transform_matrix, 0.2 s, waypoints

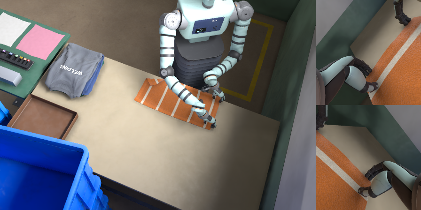R 579 -75 819, 0 0 -100, 60 80 0, 31, tips 13 17 105, 18 61 105, 3 61 105. L 417 33 820, 0 -1 -100, -68 -74 0, 31, tips 12 -18 104, 18 -61 106, 3 -61 106. Base. Camera 1325 -672 2671, -45 15 -88, 22 97 5
right matrix: -0.800 0.600 0.000 0.579 0.600 0.800 0.004 -0.075 0.002 0.003 -1.000 0.819; gripper: 0.031; thumb: 0.013 0.017 0.105; index: 0.018 0.061 0.105; middle: 0.003 0.061 0.105
left matrix: 0.737 -0.676 0.001 0.417 -0.676 -0.737 -0.006 0.033 0.005 0.003 -1.000 0.820; gripper: 0.031; thumb: 0.012 -0.018 0.104; index: 0.018 -0.061 0.106; middle: 0.003 -0.061 0.106
base: 0.000 0.000 0.000

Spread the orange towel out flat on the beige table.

right matrix: -0.800 0.600 0.000 0.579 0.600 0.800 0.004 -0.076 0.002 0.003 -1.000 0.818; index: 0.018 0.061 0.106
left matrix: 0.737 -0.676 0.001 0.417 -0.676 -0.737 -0.006 0.033 0.005 0.003 -1.000 0.818; thumb: 0.012 -0.017 0.104
